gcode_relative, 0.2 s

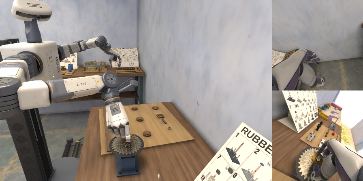R 527 -450 137, 21 4 -98, 15 -99 -1, 24, tips 15 19 107, 16 73 108, 6 45 63, -10 42 56, -22 42 51. L 466 362 236, 1 -1 -100, -86 -50 -1, 55, tips 15 -12 124, 24 -82 125, 7 -82 125, -10 -40 66, -21 -39 59. Base. Camera 513 -963 526, 9 93 -36, 100 -9 0

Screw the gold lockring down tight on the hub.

T1 G91 G1 X-0.2 Y0.3 Z-0.3 A0.0 B0.1 C22.7 S27.2
T1 M100 (index) 0.8 1.0 0.0
T2 G91 G1 X0.0 Y0.0 Z0.0 A0.0 B0.0 C0.0 S55.7
